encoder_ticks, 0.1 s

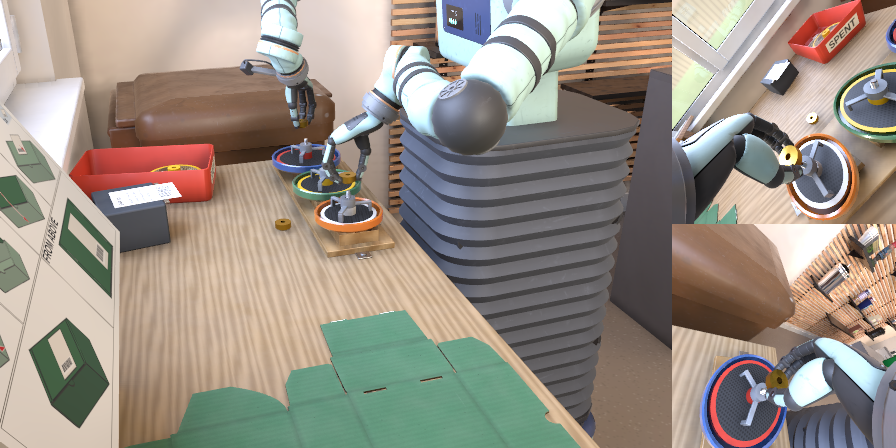R joints 77 53 -85 113 144 -134 -101, 348 -222 126, 1 0 -100, -66 -75 0, 22, tips 13 23 104, 20 57 105, 4 57 105. L joints 57 46 -77 139 60 -117 132, 344 89 114, -1 0 -100, -99 11 1, 22, tips 13 -22 104, 20 -57 105, 5 -56 105. Torso joints 261. Base. Camera 671 1127 529, -25 -87 -42, -96 29 -2
2919,2653,1080,3336,3688,518,903,22,13,23,104,20,57,105,4,57,105,2692,2576,1171,3627,2729,714,3554,22,13,-22,104,20,-57,105,5,-56,105,261,0,0,2048

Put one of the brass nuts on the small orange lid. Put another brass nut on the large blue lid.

2897,2640,1079,3336,3664,520,895,7,15,43,98,19,47,102,4,46,101,2686,2574,1166,3621,2716,718,3552,7,14,-42,98,18,-46,102,5,-46,101,261,0,0,2048
